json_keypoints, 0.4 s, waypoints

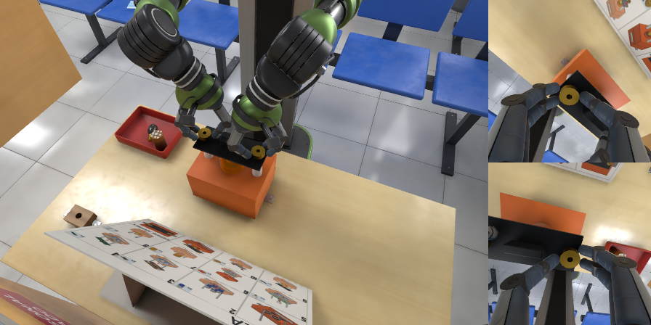R 500 -30 190, 1 -4 -100, 18 -98 4, 28, tips 0 -24 145, 12 22 146, -12 22 146. L 519 95 191, -3 3 -100, 53 -84 -5, 28, tips 0 23 144, 12 -23 146, -12 -22 146. Base. Camera 888 181 693, -54 -17 -82, -28 96 -2
{"right": {"points": [498.6, -25.4, 309.5, 495.9, -6.2, 188.7, 504.5, -53.6, 190.6], "thumb": [0.0, -23.6, 144.5], "index": [11.5, 21.8, 145.8], "middle": [-11.5, 21.7, 146.1]}, "left": {"points": [522.6, 91.6, 310.8, 531.5, 75.0, 189.8, 505.6, 115.9, 192.0], "thumb": [0.0, 23.1, 144.5], "index": [11.5, -22.9, 145.7], "middle": [-11.5, -22.0, 145.6]}, "base": [0.0, 0.0, 0.000]}

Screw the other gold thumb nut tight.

{"right": {"points": [498.3, -26.5, 310.2, 482.3, -9.5, 189.5, 518.2, -48.5, 190.9], "thumb": [0.0, -25.6, 145.5], "index": [11.5, 24.8, 146.8], "middle": [-11.5, 24.4, 146.1]}, "left": {"points": [523.2, 93.2, 311.3, 544.0, 83.4, 190.6, 496.6, 106.0, 192.1], "thumb": [0.0, 24.8, 145.3], "index": [11.5, -24.7, 146.5], "middle": [-11.5, -24.9, 146.1]}, "base": [0.0, -0.1, 0.000]}
